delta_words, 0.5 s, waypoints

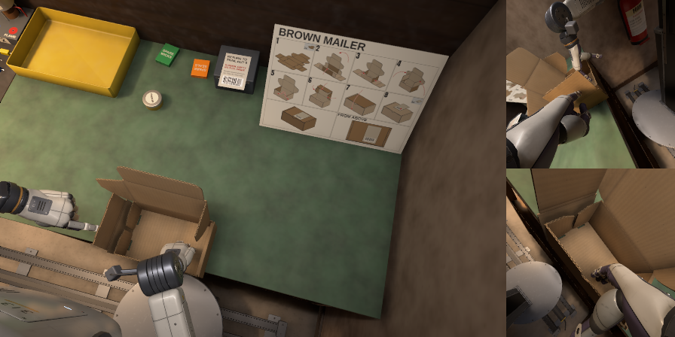R -185 950 50, 2 90 -43, -3 43 90, 96, tips 15 -12 123, 21 106 124, 4 105 125, -13 106 122, -28 104 102. L -437 891 168, 1 100 0, -99 1 15, 0, tips 26 -83 88, 20 -141 101, 5 -40 64, -10 -38 59, -21 -38 54. Base. Camera 1871, 1 94 33, 100 -1 0

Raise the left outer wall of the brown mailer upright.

R right 1 down 9 near 2 tipnear 2t500500500i500500500m500523495r500499500l500500500 L right 10 up 1 away 7 cw 2t500500500i515493490m500500500r500501500l501501501 B500500500
